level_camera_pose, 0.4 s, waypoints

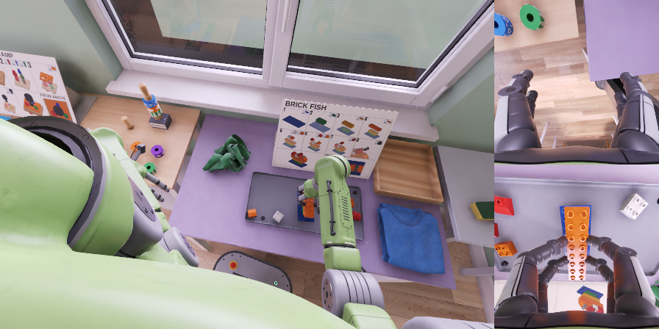R 238 814 277, 0 100 0, -99 0 11, 24, tips 18 -19 146, 18 21 146, -18 21 146, -18 -20 146. L -344 699 282, 0 100 0, 94 0 -35, 126, tips 18 74 147, 18 -74 147, -18 -74 147, -18 74 147. Base. Camera 896, 0 89 46, 100 0 0
R559704319500600500401500511024t500500500i500500500m500500500r500500500 L414675321500600500594500465126t500500500i500500500m500500500r500500500 B500500500

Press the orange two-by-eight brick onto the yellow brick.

R559704319500600500401500510009t500533482i500454472m500454472r500546471
